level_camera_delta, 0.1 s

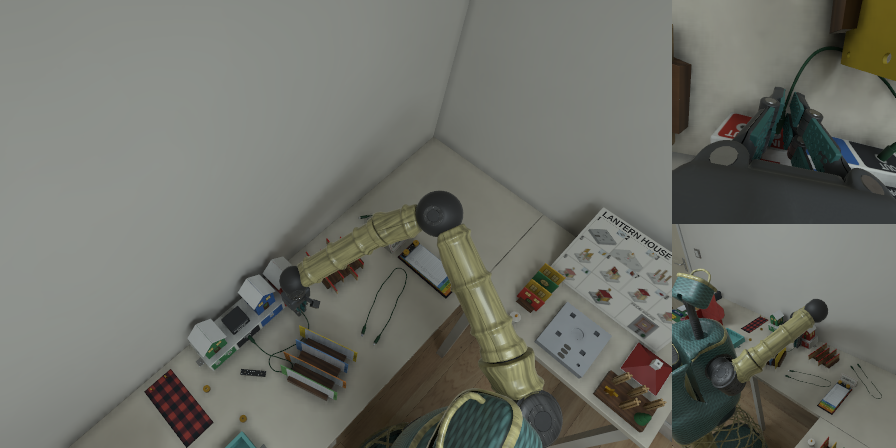R -131 1523 558, -2 100 1, -71 -1 -70, 11. Camera 1568, 0 87 50, 100 0 0

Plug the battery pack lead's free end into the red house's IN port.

R493500507500500500489
